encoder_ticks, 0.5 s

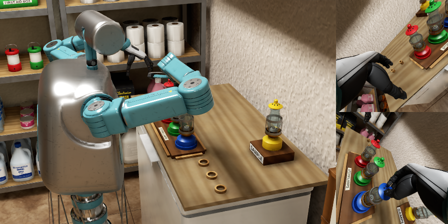R joints 114 23 -89 120 69 -65 57, 421 40 242, 12 3 -99, 67 74 10, 13, tips 16 32 125, 22 59 125, 4 62 127. L joints 106 117 -78 134 93 -70 13, 319 440 220, 0 0 -100, -100 9 0, 88, tips 15 5 124, 22 -98 126, 5 -98 126. Torso joints 295. Base. Camera -33 -1480 957, 22 87 -44, 97 -26 -2
3345,2312,1032,3416,2836,1308,2693,13,16,32,125,22,59,125,4,62,127,3254,3384,1157,3578,3102,1250,2197,88,15,5,124,22,-98,126,5,-98,126,295,0,0,2048

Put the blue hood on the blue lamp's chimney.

3401,2459,1055,3497,2914,1240,2729,48,15,13,125,21,81,126,4,81,126,3255,3385,1158,3576,3104,1249,2196,89,15,6,125,22,-98,126,5,-98,126,294,0,0,2048
